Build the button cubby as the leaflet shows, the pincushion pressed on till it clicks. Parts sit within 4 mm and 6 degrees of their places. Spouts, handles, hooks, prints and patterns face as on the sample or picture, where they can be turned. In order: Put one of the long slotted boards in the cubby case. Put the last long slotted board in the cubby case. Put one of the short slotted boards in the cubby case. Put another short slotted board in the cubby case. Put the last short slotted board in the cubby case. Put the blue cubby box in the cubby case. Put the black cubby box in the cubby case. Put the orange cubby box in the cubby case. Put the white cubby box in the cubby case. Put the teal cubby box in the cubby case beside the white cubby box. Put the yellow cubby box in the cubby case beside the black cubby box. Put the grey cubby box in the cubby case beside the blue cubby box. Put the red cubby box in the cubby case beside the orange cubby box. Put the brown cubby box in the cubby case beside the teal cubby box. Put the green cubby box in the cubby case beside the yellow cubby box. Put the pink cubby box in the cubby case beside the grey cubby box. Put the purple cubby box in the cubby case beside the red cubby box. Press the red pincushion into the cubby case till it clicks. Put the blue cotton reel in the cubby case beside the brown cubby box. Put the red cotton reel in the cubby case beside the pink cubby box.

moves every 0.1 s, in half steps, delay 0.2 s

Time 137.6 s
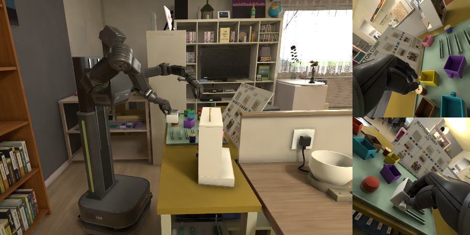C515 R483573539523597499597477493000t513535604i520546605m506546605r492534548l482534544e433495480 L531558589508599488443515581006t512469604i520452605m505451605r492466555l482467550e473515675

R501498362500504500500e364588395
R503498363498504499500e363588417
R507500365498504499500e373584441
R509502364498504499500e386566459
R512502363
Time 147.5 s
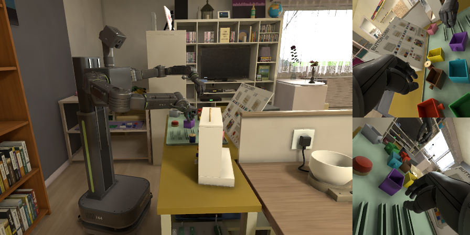C515 R518582543518596523546471584011t512528605i520551606m506552605r492534555l482533550e437538477 L539558618508599489442514581006t512469604i520452605m505451605r492466555l482467550e464520688

R510498637494462506500e570504624
R510498633495464504500e564502634
R508498625496466503500e553500638
R506498599498474504500e536498619
R502498569499482502500
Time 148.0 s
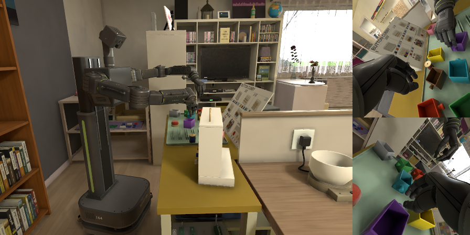C515 R521582574506597523521477595011t512528605i520551606m506552605r492534555l482533550e454539501 L539558618508599489442514581006t512469604i520452605m505451605r492466555l482467550e464520687

R499498536500490500500
hold
hold
hold
R498498499
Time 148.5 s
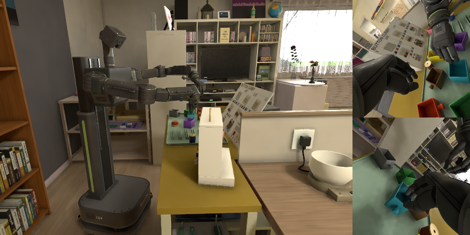C515 R522582589501597522507478597011t512528605i520551606m506552605r492534555l482533550e459539518 L539558618508599489442514581006t512469604i520452605m505451605r492466555l482467550e464520687

hold
hold
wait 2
R496498495 L497498496
R497498494 L496498495
hold
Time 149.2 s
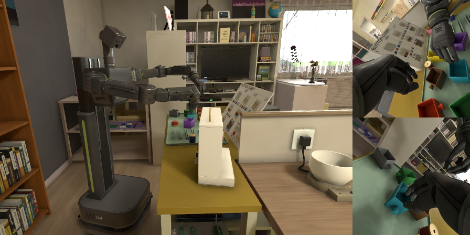C515 R522582589502597522508478597011t512528605i520551606m506552605r492534555l482533550e459539519 L539558618508599489442514581006t512469604i520452605m505451605r492466555l482467550e464520687

hold
hold
R493510496
R490522497
R490530497500502500500
R494530499
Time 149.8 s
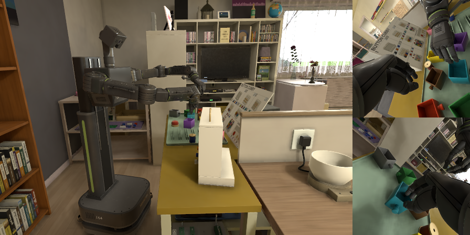C515 R522583588501597522508478597011t512528605i520551606m506552605r492534555l482533550e458540518 L538558618508599489442514581006t512469604i520452605m505451605r492466555l482467550e464520687

R496520500
hold
R496504498
Rt500505500i500493500m500495500
hold
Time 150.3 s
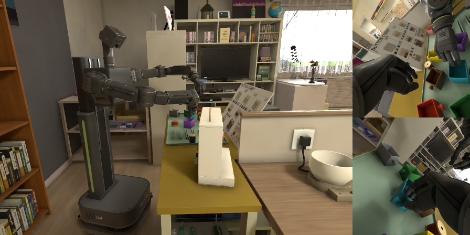C515 R521588588502597522509478597011t512528604i520551606m506552605r492534555l482533550e458542518 L538558617508599489443514581006t512469604i520452605m505451605r492466555l482467550e464520687

Ri500493499m500494500
Rt500505500i499497499m500494500
Rt500502500i499497499m500496500
Rt501505498i499496499m499498498r500500499 L497498496
Rt501510496i499493498m499496497r500500497l500500498
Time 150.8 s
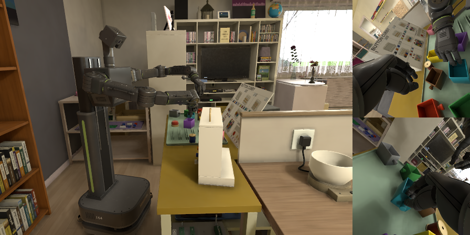C515 R521588588502598522509478597001t512532605i520545606m506546606r492534555l482533550e458543518 L539558618508599489442514581006t512469604i520452605m505451605r492466555l482467550e464520687

Rt502514494i498492497m499495496
Rt502513495
Ri498492497m500494497r500500498l501500498
R496492498r500500498
R496482498t501512495r500500498l501500498
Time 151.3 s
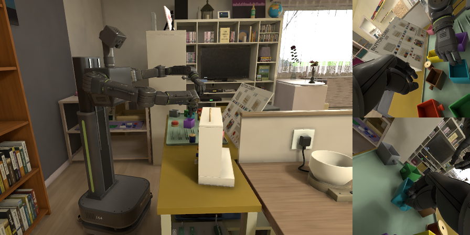C515 R521588588502598522508478597000t512534604i520544606m505545605r492534553l482533548e458543518 L539558617508599489442514581006t512469604i520452605m505451605r492466555l482467550e464520687

R497466494
R496448486500502500500r500500498l500500498
R493440467500510500500
R488442437500518500500e485466422
R484452407500526500500r499501498l500501499e471464394
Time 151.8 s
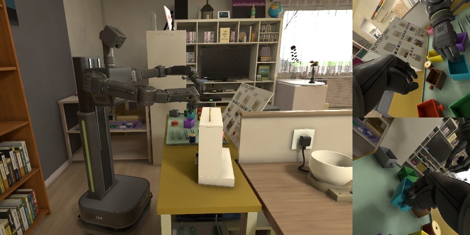C515 R521582587502598522509478597000t512534604i521543606m506546605r492534550l483533545e458540516 L539558617508599489442514581006t512469604i520452605m505451605r492466555l482467550e464520687

R480460385500530500500
R479466375502534501500
R478466372502534501500
R479470371500536500500t502513496r500501499l500501499e437476402
R481470371500536500500e432474411
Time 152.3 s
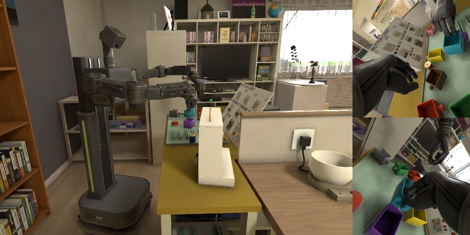C515 R518573565507598521530478593000t512534604i521543606m506546605r491535548l482534544e451533493 L539558617508599489443514581006t512469604i520452605m505451605r492466555l482467550e464520687

R479474371500536500500e428472418
R480476369500536500500e424476425
R480478369500536500500
R480480369500536500500
R479482371499536502500
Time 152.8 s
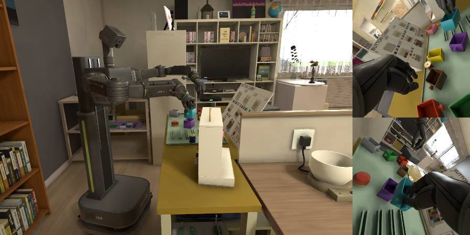C515 R513566533514597518557477579000t512534604i521543606m506546605r492535547l482535543e431527470 L538558617508599489443514581006t512469604i520452605m505451605r492466555l482467550e464520687

R480482369499536502500
R481482370499536502500e430488462
R481484370500536500500e432490470
R480488369500536500500t503513495r500501500e439492474
R479492371500536500500e439492479
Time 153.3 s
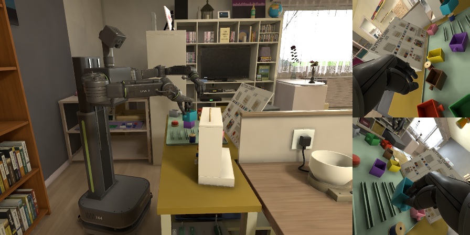C515 R510563507517597514575478563000t512534604i521543606m506546605r492535547l482535543e417525461 L539558617508599489443514581006t512469604i520452605m505451605r492466555l482467550e464520687

R479494371500536500500
R481492371498538499500
R480496369498538499500
R480496369498538499500
R480498369500536500500
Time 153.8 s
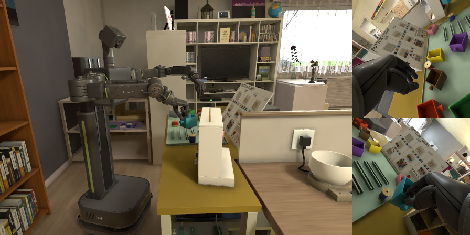C515 R505561475521597508590477537000t512534604i521544606m506546605r492536547l482535543e401524456 L538558617508599489443514581006t512469604i520452605m505451605r492466555l482467550e464520687

R481500370499536502500
R481504371499536502500
R481506371498538499500
R481506371498538499500e498496499 Le505500496
R482506372498538499500
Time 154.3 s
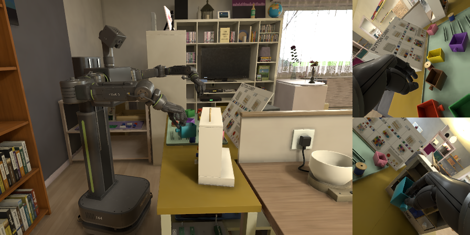C515 R501562445522597503597478510000t512534604i521544606m506546605r492536547l482535543e396525455 L538558617508599489442514581006t512469604i520452605m505451605r492466555l482467550e464520687

R487506381498534499500
R496506398498530499500
R503504427497520501500
R509502457497512501500
R511498483
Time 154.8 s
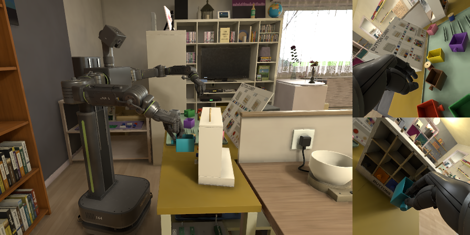C515 R498563422522597498597477488000t512534604i521544606m506546605r492536547l482535543e398525455 L538558617508599489442514581006t512469604i520452605m505451605r492466555l482467550e464520687

hold
hold
R499498502
hold
hold
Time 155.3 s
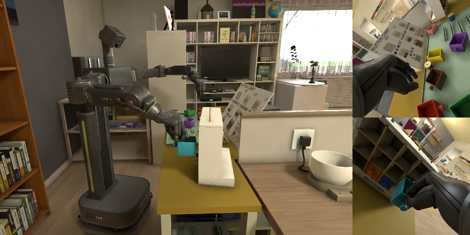C515 R500564418522597496596478485000t512534604i521544606m506546605r492536547l482535543e402525456 L538558617508599489442514581006t512469604i520452605m505451605r492466555l482467550e464520687

hold
hold
R500498504
hold
hold
R498496504
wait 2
R499500502501506498500
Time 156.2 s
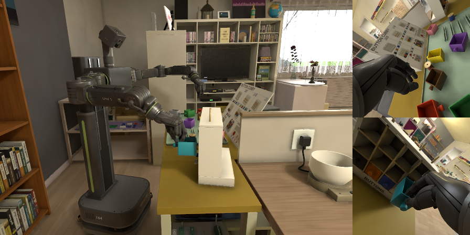C515 R500564418522597496596478485000t512534604i521544606m506546605r492536547l482535543e402525456 L538558617508599489442514581006t512469604i520452605m505451605r492466555l482467550e464520687

R502500501504510497500
R505502503505516496500
R508502502506518497500
R511502501504516497500
R513502500503512499500
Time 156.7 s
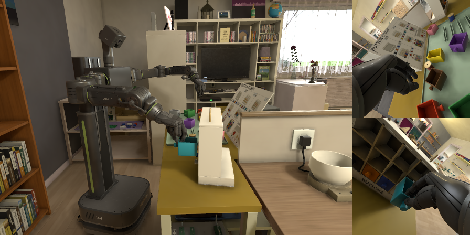C515 R501564418523597497594477476000t512534604i521544606m506546605r492536547l482535543e402525456 L538558617508599489442514581006t512469604i520452605m505451605r492466555l482467550e464520687

R513500500
R512500499
R506498501
hold
hold
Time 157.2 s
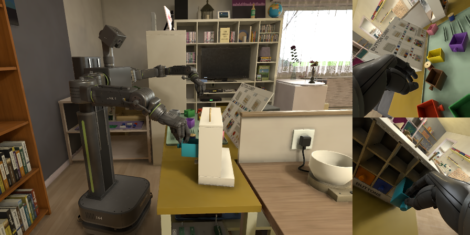C515 R504565418523597497593477471000t512534604i521544606m506546605r492536547l482535543e405525456 L538558617508599489442514581006t512469604i520452605m505451605r492466555l482467550e464520687

R504498500499500497500
R514498499498498495500
R530500498496498482500
R540500497494498469500t504513494m499493496
R534500496492500464500
R524498497494498465500t503510496i498495498m499494497
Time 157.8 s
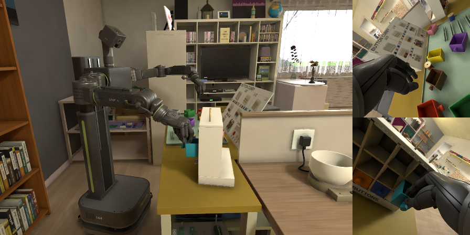C515 R508565417529596496591471472000t512534604i521544606m506546605r492536547l482535543e407526457 L538558617508599489442514581006t512469604i520452605m505451605r492466555l482467550e464520687

R512496499489488469500t500503499i499498499m500498499
R504496502485478474500t499500500i500501500m500501500
R499492502484480475500t499499501m500502500
R496490503488490475500t500498501i500501500m500502500
R495486502495498479500t500498500i500501500m500502500
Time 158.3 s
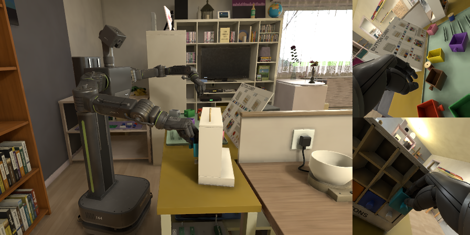C515 R513564416553584492583446485002t512532604i521546606m506547606r492536547l482535543e406535458 L538558617508599489442514581006t512469604i520452605m505451605r492466555l482467550e464520687

R492484502498500487500t500498499i500502499
R486486504
R479492505i500503500r500499501l500499501
R465500506i499502500r500500503l500500502
R454508505501500503500r500498505l500499503
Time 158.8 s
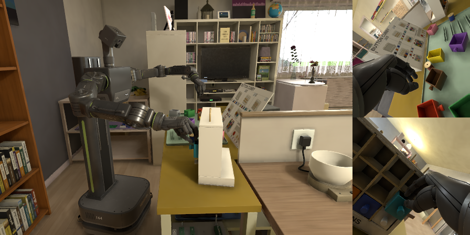C515 R512562416561579490578439487006t512530604i521548605m506549606r492536547l482535543e403537457 L538558617508599489442514581006t512469604i520452605m505451605r492466555l482467550e464520687

R453522507501500510500m499500500r500499503l501498503e463482489
R465532506503500515500r500498503l501498504
R486534504504500518500r500499503l500500503
R509530500502500517500l500500503
R526520498502498513500
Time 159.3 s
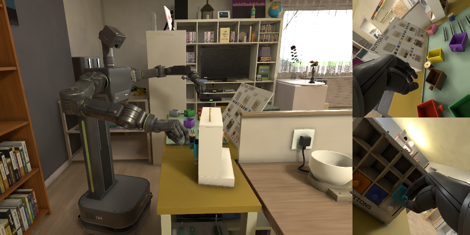C515 R504567418555583491582445486007t512529604i520549605m505549606r492534553l482533548e394534455 L538558617508599489442514581006t512469604i520452605m505451605r492466555l482467550e464521687

R533508497r500500502
R529502497501500503500
R521498500
hold
hold
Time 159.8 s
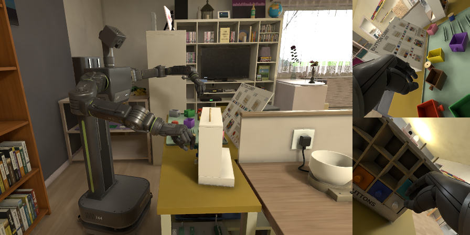C515 R509570417550586493585450486007t512529604i520549605m505549606r492533556l482533550e402535457 L539558617508599489442514581006t512469604i520452605m505451605r492466555l482467550e464521687

R500498500
hold
hold
hold
R490492506i500501500m500501500
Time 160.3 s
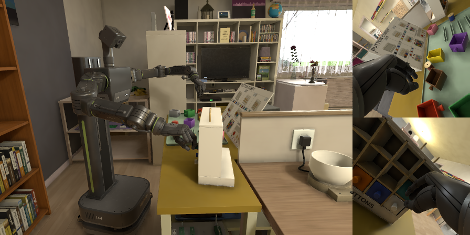C515 R511570416550586492585450486007t512529604i520549605m505549606r492533556l482533550e404536457 L538558617508599489442514581006t512469604i520452605m505451605r492466555l482467550e464521687

R483486516499500502500
R471482537500498504500
R463486564501498507500
R461492597501496510500
R464500622501496514500
R467506637502496517500
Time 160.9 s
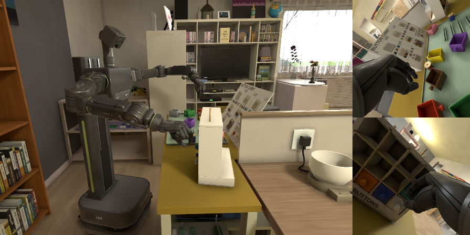C515 R506568424547588492587452486008t512529604i520550605m505550606r492533556l482533550e394530455 L538558617508599489443514581006t512469604i520452605m505451605r492466555l482467550e464521687

R469506638502496517500
R468506635503496515500
R471504625502496513500
R476504600501496512500
R483504570
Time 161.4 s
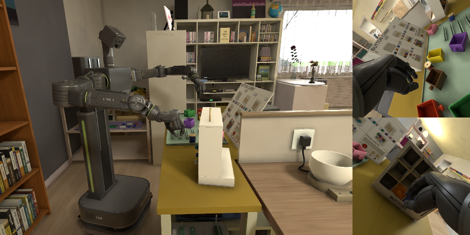C515 R500569450538592494592461488008t512529604i520550605m505550606r492533556l482533550e387527454 L538558617508599489442514581006t512469604i520452605m505451605r492466555l482467550e464521687

R490502540502498505500
hold
hold
hold
hold
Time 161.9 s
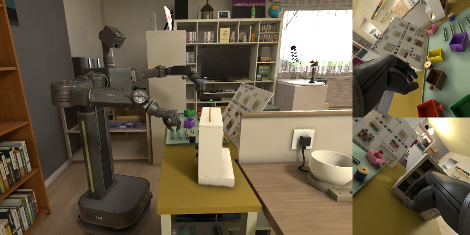C515 R496570465533594496594467489008t512529604i520550605m505550606r492533556l482533550e387528454 L538558617508599489442514581006t512469604i520452605m505451605r492466555l482467550e464521687

B501504500
B502517501
B504532501
B506541501
B506540501
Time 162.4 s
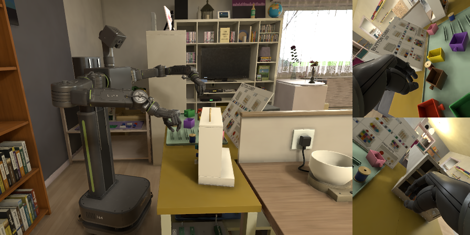C515 R497570466533594496594467489008t512529604i520550605m505550606r492533556l482533550e388528456 L539557618508599490442513581006t512469604i520452605m505451605r492466555l482467550e465521690

B504529501
B502514501
B502513501
B503525501
B505538501
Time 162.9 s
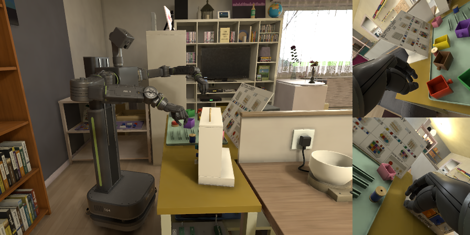C515 R505569485533594495594467490008t512529604i520550605m505550606r492533556l482533550e395528472 L546559637508599488442514580006t512469604i520452605m505451605r492466555l482467550e471520706

B506541502
L503504515 B505533502
B503518501
B502512500
B503521501
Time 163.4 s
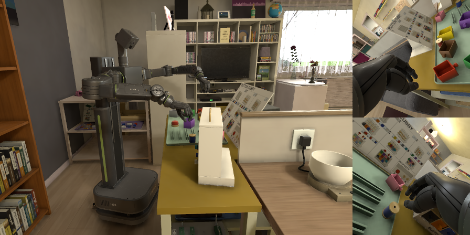C515 R512569501532594495594467491008t512529604i520550605m505550606r492533556l482533550e402528487 L553559654508599488441514580006t512469604i520452605m505451605r492466555l482467550e477521722

B505535501
B506541502
B506536502
B503522502
hold
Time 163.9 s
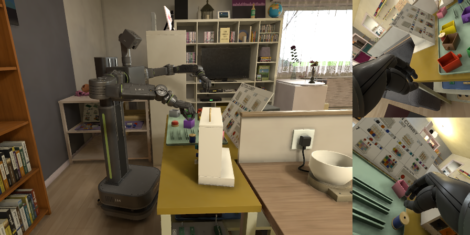C515 R518569516533594496594467491008t512529604i520550605m505550606r492533556l482533550e409528504 L558558669508599489441514580006t512469604i520452605m505451605r492466555l482467550e483521738

hold
hold
hold
hold
hold
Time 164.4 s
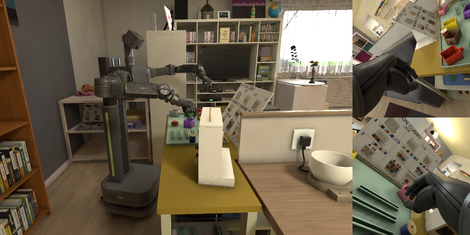C515 R518570517533594497594467491008t512529604i520550605m505550606r492533556l482533550e409528505 L558557670508599490441513580006t512469604i520452605m505451605r492466555l482467550e484520740

hold
hold
hold
hold
R499498502500498500500t500498501i500501500m500501500
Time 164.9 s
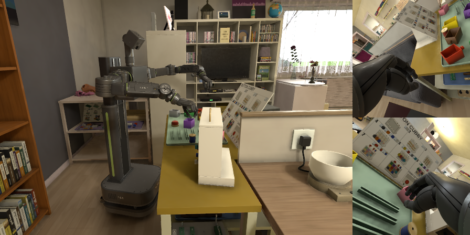C515 R519570518533594496594467491008t512529604i520550605m505550606r492533556l482533550e410528505 L559558671508599489441514580006t512469604i520452605m505451605r492466555l482467550e484521740

R499490502499490502500
R499484502494480506500
R504478514490462510500
R512480533487444516500t501500500
R526492566483432518500
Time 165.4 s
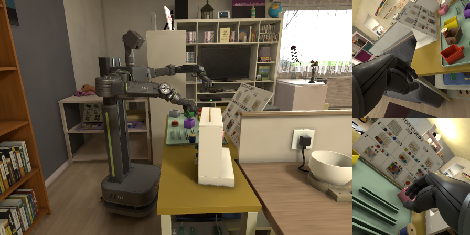C515 R519569518532595497595468496011t512527605i520551605m505551606r492533556l482533550e410527505 L559558671508599489441514580006t512469604i520452605m505451605r492466555l482467550e484521740

R537508592482424520500
R544522612481422522500
R547530620481420522500
R547532623482422520500e630506549
R546532625482422520500e631506564
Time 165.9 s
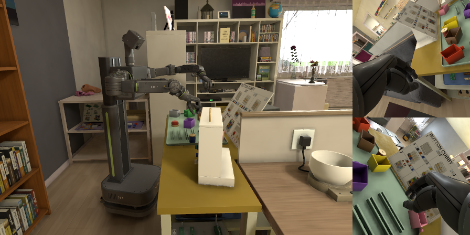C515 R525569532519598498588484545011t513527605i520551605m505551606r492533556l482533550e424526508 L559558671508599489441514580006t512469604i520452605m505451605r492466555l482467550e484521740

R545532624482422520500e640506582
R545534624481422522500e637510601
R545532619482424520500e630512617
R541530613483430518500e622508632
R532524592488444514500e590502619
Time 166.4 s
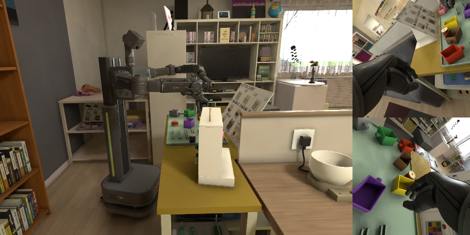C515 R536577559504600491547506588011t513528605i520551605m505551606r492533556l482533550e454528522 L559558671508599489441514580006t512469604i520452605m505451605r492466555l482467550e483521740

R520516565491462509500e563496593
R510506533494480503500e537494558 Le503502495
R501502512497492501500
hold
hold
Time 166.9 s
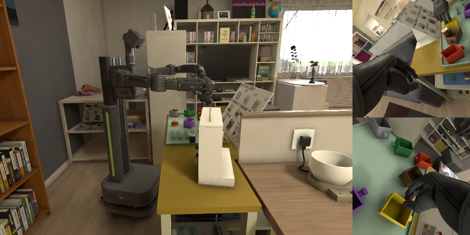C515 R543582578499598483507517598011t513528605i520551605m505551606r492533556l482533550e473528545 L559558672508599489441514580006t512469604i520452605m505451605r492466555l482467550e483520740

R498500499500500500500
hold
hold
R497504496
R496512495
